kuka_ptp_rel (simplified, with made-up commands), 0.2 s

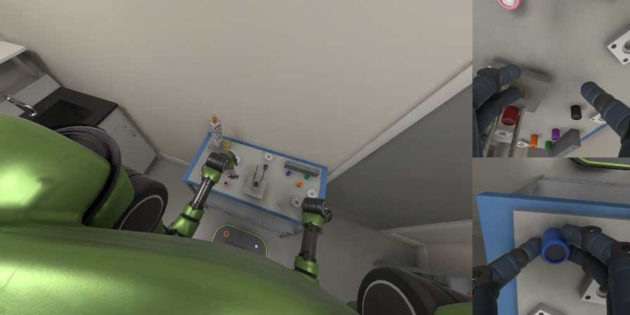R joints 1 -20 109 -40 -82 -98, 346 -296 34, 0 0 -100, -18 98 0, 17, tips 0 -16 145, 12 17 146, -12 19 146. L joints -4 -17 118 0 -59 -153, 439 154 114, 8 -30 -95, 96 28 0, 58, tips 0 38 145, 12 -37 147, -12 -37 146. Torso joints 772. Base. Camera 94 23 910, 46 17 -87, 34 -94 0

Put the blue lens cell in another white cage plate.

R: PTP_REL {A1 -1.93, A2 1.18, A3 1.01, A4 -0.05, A5 -2.92, A6 0.09}
R: GRIP(2.4)
R: SET_middle({middle_x 0.0, middle_y -1.0, middle_z -0.6})
L: GRIP(58.1)
